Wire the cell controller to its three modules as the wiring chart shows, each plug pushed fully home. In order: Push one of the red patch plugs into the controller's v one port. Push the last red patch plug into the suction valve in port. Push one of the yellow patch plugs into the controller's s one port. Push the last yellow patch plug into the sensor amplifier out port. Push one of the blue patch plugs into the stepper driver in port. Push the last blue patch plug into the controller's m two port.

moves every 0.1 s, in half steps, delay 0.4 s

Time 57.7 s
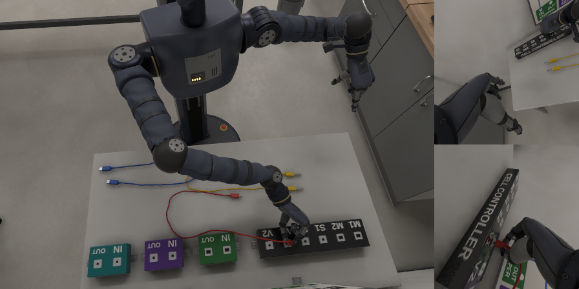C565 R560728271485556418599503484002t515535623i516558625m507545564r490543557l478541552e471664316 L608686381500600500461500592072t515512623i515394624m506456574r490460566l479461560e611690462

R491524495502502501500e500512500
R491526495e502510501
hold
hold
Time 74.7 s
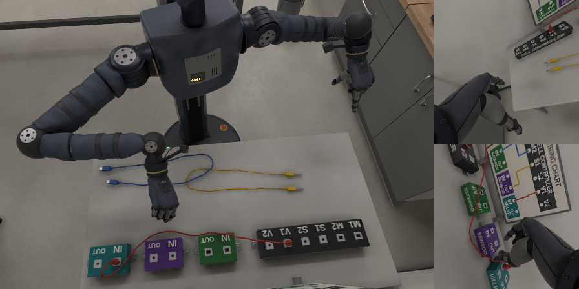C565 R466710290473588461556482419014t515527624i516568626m506543574r490540566l479539560e384669324 L608686380500600500461500592072t515512623i515394624m506456574r490460566l479461560e611690462

R600508531514512468500
R601508530514514468500
R599508528513514470500e585532482
R600510531512512469500e584528489
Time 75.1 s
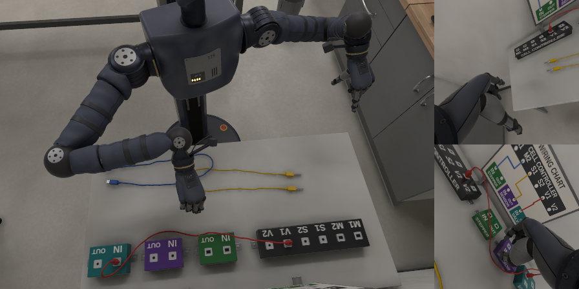C565 R492713298494596474541479411014t515527624i516568626m506543574r490540566l479539560e403674314 L608686380500600500461500592072t515512623i515394624m506456574r490460566l479461560e611690462

R600510531513512467500e579532495
R600510531514514468500e580538501
R600510531514514468500e582538508
R600510531513514470500e580540514
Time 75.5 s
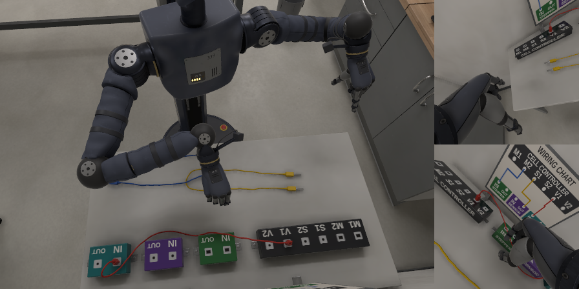C565 R515715305515598484527481406014t515527624i516568626m506543574r490540566l479539560e422681310 L608686380500600500461500592072t515512623i515394624m506456574r490460566l479461560e611690462

R598514530512512469500e575540520
R597520532513512467500e572542525
R591536529514514468500e562550530
R583556523514514468500e549558538
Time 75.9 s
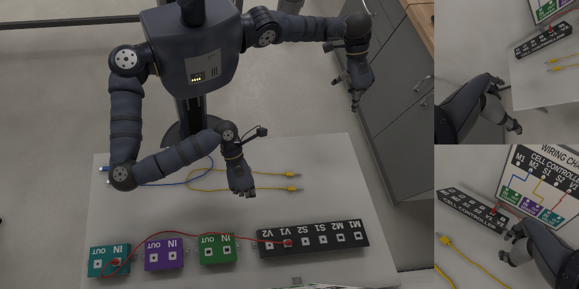C565 R535717311533594491514486402014t515527624i516568626m506543574r490540566l479539560e441689312 L608686380500600500461500592072t515512623i515394624m506456574r490460566l479461560e611690462

R565568517512512471500e529558538
R538570509509510475500e507554533
R518560503506506482500e495542524
R506544499502502491500
